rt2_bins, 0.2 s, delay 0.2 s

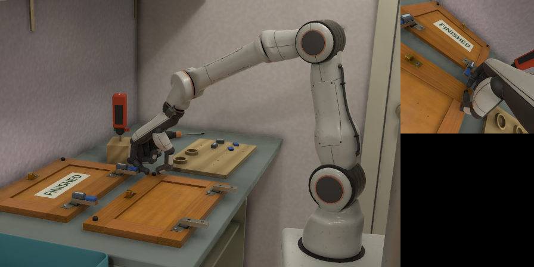R 566 -199 822, -15 3 -99, 96 -22 -16, 7, tips 24 46 155, 25 87 157, 9 62 105, -14 58 94, -31 55 85. Camera 274 1383 1391, 10 -96 -26, -99 -11 3

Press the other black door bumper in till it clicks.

0 131 127 129 126 117 128 243 128 128 128 128 128 128 128 128 128 128 128 128 128 128 128
